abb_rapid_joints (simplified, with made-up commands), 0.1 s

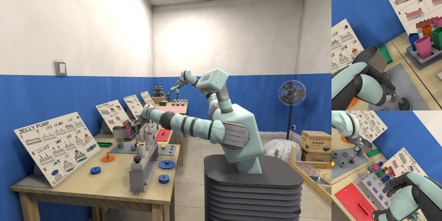R joints 134 116 -75 113 140 -109 60, 434 -392 309, -1 0 -100, 100 8 -1, 39, tips 12 13 105, 18 65 106, 4 65 105. L joints 118 6 -78 42 88 -79 106, 674 -167 96, 5 -25 -97, -98 -18 0, 0, tips 13 -32 104, 18 -42 105, 4 -47 105. Torso joints 120. Base. Camera 286 951 467, 15 -97 -18, -99 -15 -2
T_ROB_R: MoveAbsJ [134.1,116.0,-74.7,112.5,140.1,-108.8,59.7], v10, fine, tool0;
T_ROB_R: g_MoveTo 39.4;
T_ROB_R: Set_thumb [12.4,13.3,104.6];
T_ROB_R: Set_index [17.9,65.1,105.6];
T_ROB_R: Set_middle [3.9,65.5,105.4];
T_ROB_L: MoveAbsJ [117.6,6.3,-78.1,42.5,87.6,-79.4,105.6], v10, fine, tool0;
T_ROB_L: g_MoveTo 0.1;
T_ROB_L: Set_thumb [12.7,-31.8,103.9];
T_ROB_L: Set_index [17.9,-41.6,105.0];
T_ROB_L: Set_middle [3.6,-47.5,105.4];
Set_torso [119.6];
Set_base [0.0,0.0,0.0];

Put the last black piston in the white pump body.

T_ROB_R: Set_thumb [12.2,13.0,104.5];
T_ROB_R: Set_index [17.8,65.6,105.6];
T_ROB_R: Set_middle [4.0,66.0,105.3];
T_ROB_L: MoveAbsJ [118.3,6.1,-77.5,41.9,88.1,-80.0,105.2], v30, fine, tool0;
T_ROB_L: g_MoveTo 0.0;
T_ROB_L: Set_thumb [13.5,-38.8,101.5];
T_ROB_L: Set_index [17.3,-39.1,103.9];
T_ROB_L: Set_middle [3.7,-43.0,103.6];
Set_base [-0.1,-0.1,0.0];
